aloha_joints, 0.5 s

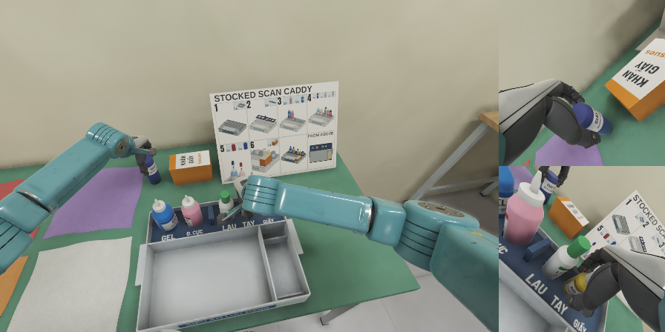R joints 53 14 -81 92 17 -73 65, 461 11 83, 0 -3 -100, 96 26 -1, 52, tips 15 13 124, 21 80 125, 4 80 125. L joints 48 33 -46 64 31 -54 35, 616 332 89, 0 1 -100, -99 -17 0, 66, tips 15 -6 124, 21 -88 125, 4 -88 125. Torso joints 413. Base. Head 0 49. Camera 115 0 647, 66 0 -75, 0 -100 0
[0.842, 0.583, -0.802, 1.122, 0.539, -0.947, 0.604, 0.69, 0.015, -0.006, 0.124, 0.021, -0.088, 0.125, 0.004, -0.088, 0.125, 0.926, 0.251, -1.422, 1.612, 0.304, -1.277, 1.135, 0.54, 0.015, 0.013, 0.124, 0.021, 0.080, 0.125, 0.004, 0.080, 0.125, 0.413, 0.000, 0.000, 0.000, -0.001, 0.851]

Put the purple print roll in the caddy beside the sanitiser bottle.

[0.842, 0.583, -0.803, 1.122, 0.539, -0.948, 0.605, 0.70, 0.015, -0.006, 0.124, 0.021, -0.087, 0.125, 0.004, -0.088, 0.125, 1.025, 0.305, -1.310, 1.812, 0.437, -1.475, 1.080, 0.55, 0.015, 0.013, 0.124, 0.021, 0.080, 0.125, 0.004, 0.080, 0.125, 0.413, 0.000, 0.000, 0.000, -0.003, 0.851]
